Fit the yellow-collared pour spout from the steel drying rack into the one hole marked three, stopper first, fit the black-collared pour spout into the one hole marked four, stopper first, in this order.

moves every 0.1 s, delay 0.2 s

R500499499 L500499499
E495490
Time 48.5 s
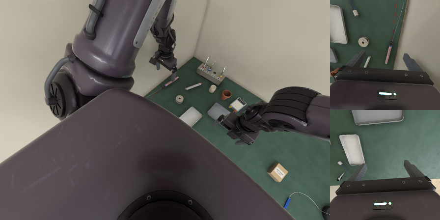C565 R567624280500600500570500429110e600508230 L501624368500600500430500571110e507497317 E545565

E482466
E467437
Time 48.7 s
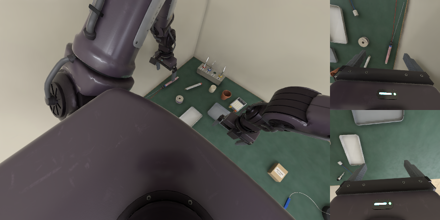C564 R567625280500600500571500430110e600509231 L500625367500600500429500571110e506497316 E544564

E458420
E461424
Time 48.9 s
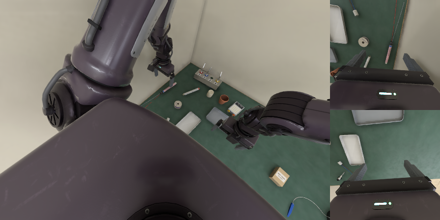C559 R565626282500600500575500434110e600510234 L493626365500600500426500567110e502498315 E541559

E474449
hold
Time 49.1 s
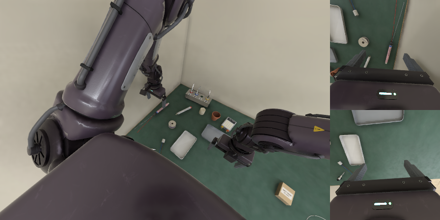C548 R560629285500600500581500441110e600513241 L481629361500600500420500560110e494501312 E536548

hold
hold
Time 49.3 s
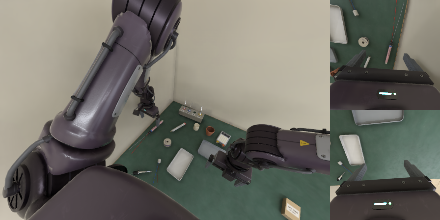C544 R558630286500600500583500444110e599514244 L476630359500600500417500556110e491503310 E533544

hold
hold
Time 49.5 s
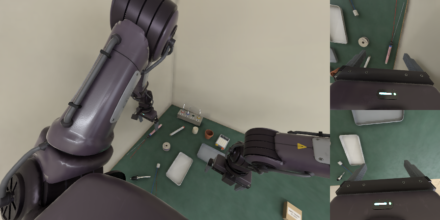C543 R558630286500600500583500445110e599514244 L475630359500600500417500556110e491503310 E533543

hold
B500499499
B498494491
R500500498 L500499498 B495485477
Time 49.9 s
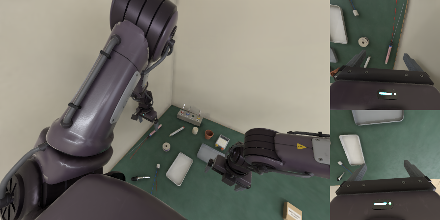C543 R558630286500600500583500445110e599514244 L475630359500600500417500556110e491503310 E533543

B492475462
B489466448
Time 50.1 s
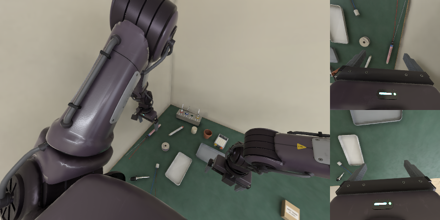C543 R558630285500600499583499445110e601514242 L475631358501600499417501556110e493503308 E533543

B487460438
B485456432
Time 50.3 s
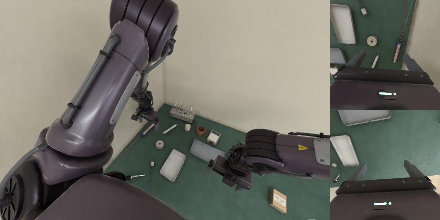C543 R559630285500600499583499445110e601514242 L476631358501600500417501556110e493502308 E533543

B485456432
B485458435
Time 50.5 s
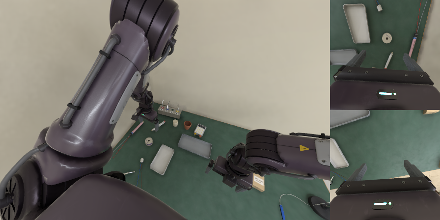C543 R558631285500600500583500445110e599514243 L475630358500600500417500556110e490503309 E533543

B487464443
B490471454
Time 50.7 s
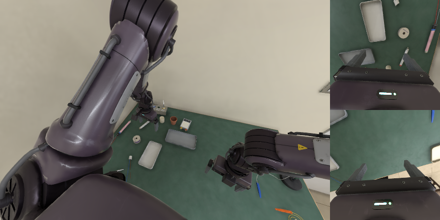C543 R557631286500600500583500445110e598514244 L474630359500600500417500556110e490503310 E533543

B494480468
B497490484
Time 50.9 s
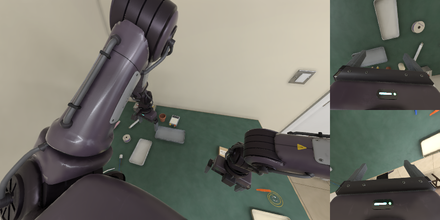C543 R557630286500600500583500445110e598514245 L474630359500600500417500556110e490503311 E533543

hold
hold
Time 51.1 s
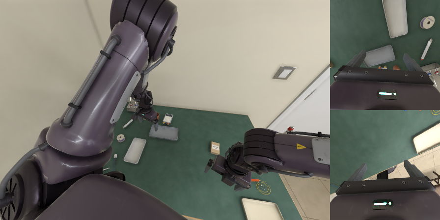C543 R557631287499600500583500445110e597515246 L474630360500600500417500556110e489503312 E533543

hold
hold
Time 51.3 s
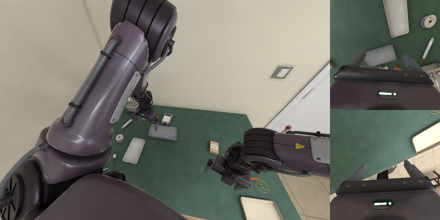C543 R557631286500600500583500445110e599515244 L474631359500600500417500556110e491503310 E533543

hold
hold
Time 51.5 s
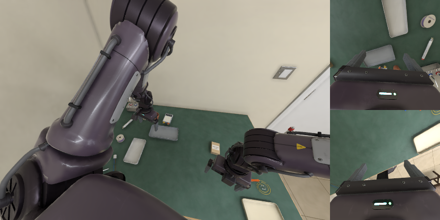C543 R558630286500600500583500445110e600514244 L475630359500600500417500556110e491503309 E533543

hold
hold
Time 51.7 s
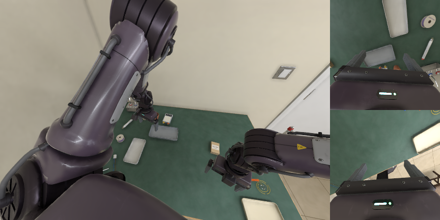C543 R558630286500600500583500445110e599514244 L475630359500600500417500556110e491503310 E533543

hold
L498499504502505501500
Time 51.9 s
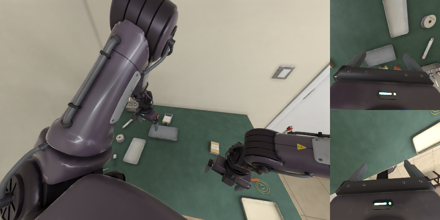C543 R558630286500600500583500445110e599514244 L475630359500600500417500556110e491503310 E533543

L496498510503512502500
L494498517505520504500
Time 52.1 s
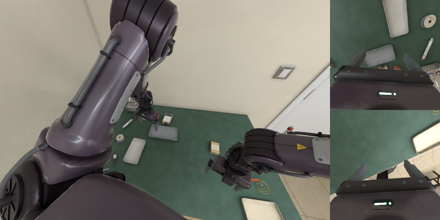C543 R558630286500600500583500445110e599514244 L475630360500600501419499558110e492503310 E533543

L492498524508526505500
L491497528509531506500
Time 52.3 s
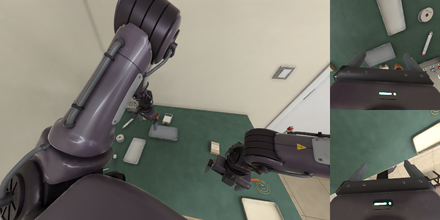C543 R558630286500600500583500445110e599514244 L473630364497600505428495569110e493505310 E533543

L490497531509533507500
L490497532510534507500
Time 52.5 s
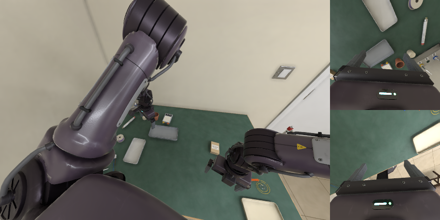C543 R558631286500600500583500445110e599514244 L471630370495599512446487583110e496508310 E533543

L491498531510534507500
L491499531510534507500
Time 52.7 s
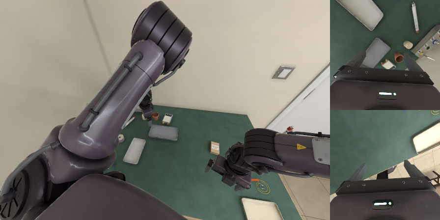C543 R558630286500600500583500445110e599514244 L469629379494597523477477594110e498511311 E533543

L492500531510534507494
L491501531509533509500
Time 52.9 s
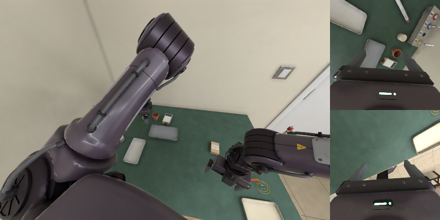C543 R558630286500600500583500445110e599514244 L467629386496595531503469595110e500515313 E533543

L491502531509532511478
L491504531509531515500
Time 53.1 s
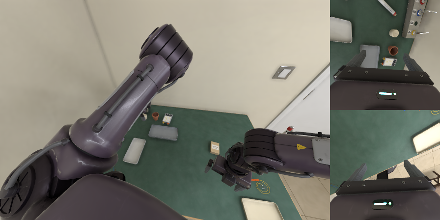C543 R558630286500600500583500445110e599514244 L466630392498593536522465591110e500519316 E533543

L490506530509530518463
L490507530510529519500
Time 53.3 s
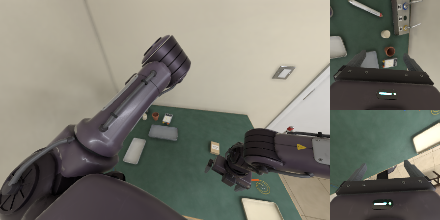C543 R558630286500600500583500445110e599514244 L464631399497590543547463580095e501524318 E533543

L490507530510529519476
L491508531510529519500
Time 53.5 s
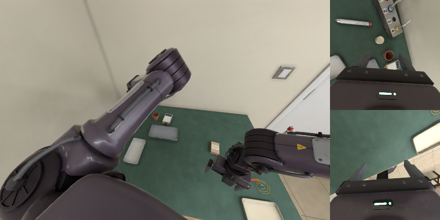C543 R558630286500600500583500445110e599514244 L462633406495587550569467565072e502531320 E533543

L491509531510528519484
L491509529510527519500
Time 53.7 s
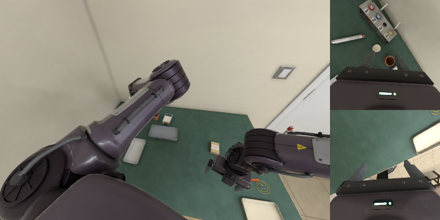C543 R558630286500600500583500445110e599514244 L460635413495582557585474545056e502538321 E533543

L492508526509525517493
L495506520507520513500
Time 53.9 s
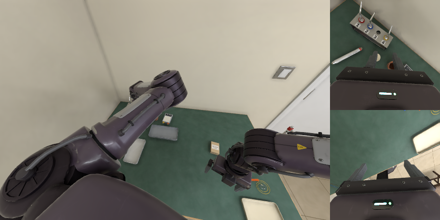C543 R558630286500600500583500445110e599514244 L458637420496577564596484524043e502546323 E533543

L496503514505515509500e491517507
L497501508504509506500e493509505
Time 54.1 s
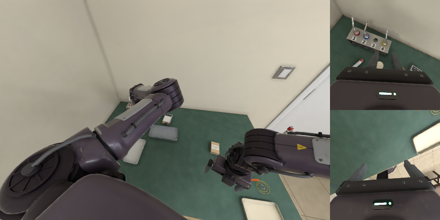C543 R558630286500600500583500445110e599514244 L457639425500573569600495505036e500552325 E533543

L498500503502504503500
L500499500501502501500
